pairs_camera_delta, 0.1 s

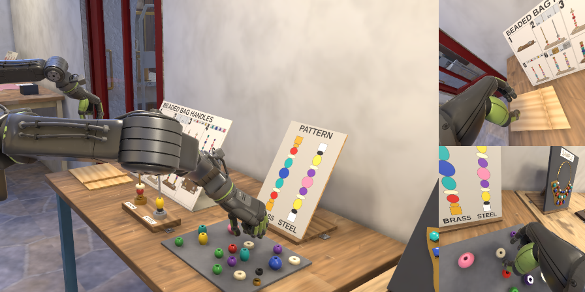R 72 212 1043, 2 84 55, 99 7 -14, 24, tips 15 19 124, 15 74 126, 6 44 74, -10 40 66, -22 39 59. L -443 -76 1475, -1 96 28, -60 22 -77, 25, tips 15 -27 125, 23 -67 125, 6 -66 126, -10 -40 66, -21 -39 60. Base. Camera 547, 2 -96 -27

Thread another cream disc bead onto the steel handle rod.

R: position x=+0 y=+2 z=+2 grip=-1 thumb thumb_x=+0 thumb_y=+0 thumb_z=+0 index index_x=+0 index_y=+0 index_z=+0 middle middle_x=+0 middle_y=-1 middle_z=-1 ring ring_x=+0 ring_y=+0 ring_z=-1 little little_x=+0 little_y=-1 little_z=-1 | L: grip=+1 thumb thumb_x=+0 thumb_y=+0 thumb_z=+0 index index_x=+0 index_y=+0 index_z=+0 middle middle_x=+0 middle_y=-1 middle_z=-1 ring ring_x=+0 ring_y=+0 ring_z=+0 little little_x=+1 little_y=+0 little_z=-1 | base forward=+0 left=+0 turn_left=+0.0
